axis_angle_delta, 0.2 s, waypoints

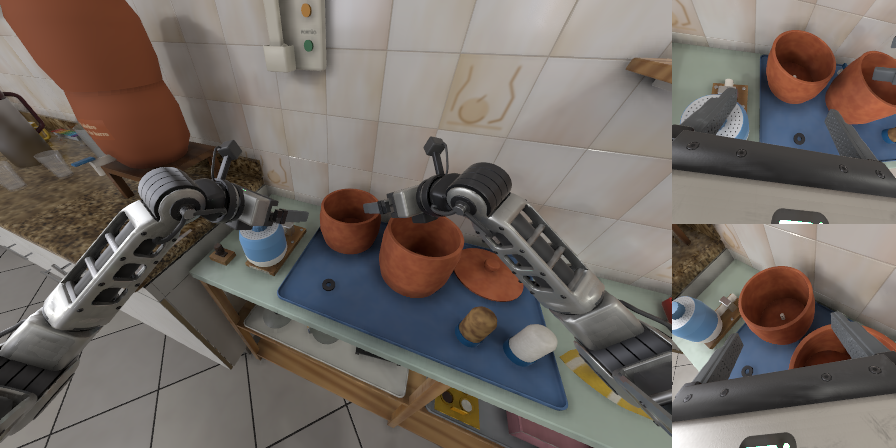R 525 -143 1043, 73 31 -61, 38 -92 -1, 110. L 507 100 1047, 63 -49 -60, -58 -81 5, 110. Base. Camera 123 -4 1346, 74 -3 -67, -4 -100 0

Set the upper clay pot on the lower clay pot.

right position: 0.0 0.0 0.0; rotation: -0.86 0.02 -0.51 0.1
left position: 0.0 0.1 0.0; rotation: -0.75 -0.66 -0.06 0.1
base: 0.8 0.0 -5.8
